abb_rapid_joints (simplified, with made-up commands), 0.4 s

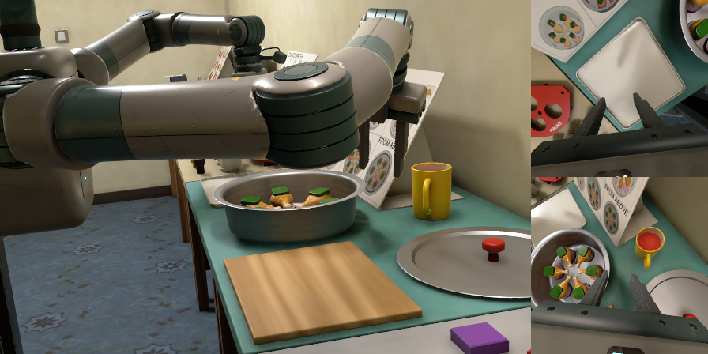R joints 91 41 -78 100 -80 76 9, 643 -120 129, 11 44 -89, 78 -60 -20, 52. L joints 121 61 -114 120 -76 86 24, 500 347 113, 0 0 -100, -51 -86 0, 64. Torso joints 564. Base. Camera 243 -1159 391, 17 96 -24, 98 -20 -7
T_ROB_R: MoveAbsJ [90.7,41.5,-78.2,100.1,-79.8,75.9,8.9], v10, fine, tool0;
T_ROB_R: g_MoveTo 51.5;
T_ROB_L: MoveAbsJ [121.4,61.5,-114.4,119.6,-75.8,86.0,24.0], v10, fine, tool0;
T_ROB_L: g_MoveTo 64.4;
Set_torso [564.1];
Set_base [0.0,0.0,0.0];

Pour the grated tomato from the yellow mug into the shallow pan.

T_ROB_R: MoveAbsJ [77.1,41.5,-61.2,82.2,-75.6,72.8,-38.0], v300, fine, tool0;
